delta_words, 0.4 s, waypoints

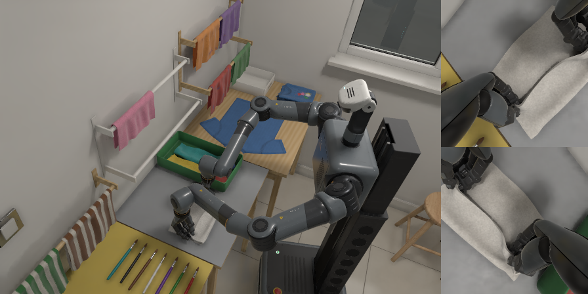R 54 1313 1027, 60 79 -17, -76 62 21, 0, tips 17 41 122, 24 54 125, 6 57 124, -13 50 121. L -34 1317 867, 53 79 -33, 66 -62 -43, 0, tips 17 -46 121, 24 -57 124, 6 -55 124, -13 -51 121. Base. Camera 1346, 5 68 73, 100 -7 0

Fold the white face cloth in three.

R up 2 away 2 tipaway 1 tipleft 1t500492501i501507500m500505500r499513501 L left 4 up 2 away 2 tipaway 1 tipleft 1 open 1t500513503i500495500m500493501r499493500 B500500500
